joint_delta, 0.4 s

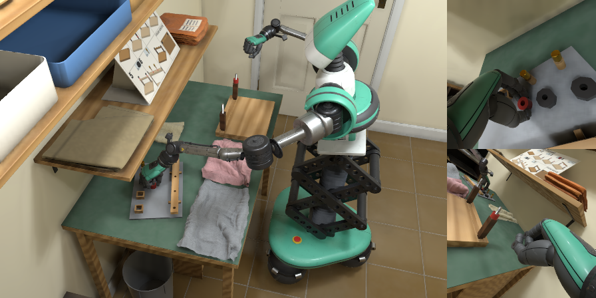R joints -5 65 27 91 128 -69 -70, 477 -417 163, 31 41 -86, 53 68 51, 0, tips 35 65 102, 20 42 64, 5 40 64, -10 38 59, -22 37 55. L joints 90 48 -97 61 60 -47 54, 692 404 25, 1 0 -100, -91 -42 -1, 21, tips 15 -28 125, 24 -63 126, 6 -64 126, -10 -40 66, -21 -39 60. Torso joints 198. Base. Camera 133 1469 1286, 18 -72 -67, -97 -25 0

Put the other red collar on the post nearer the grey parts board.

Rt500500501i500500500m500500500r500499500l500500500 L500500500500500500500484t501492498i499505499m500502498r500500497l501500497 B500500500
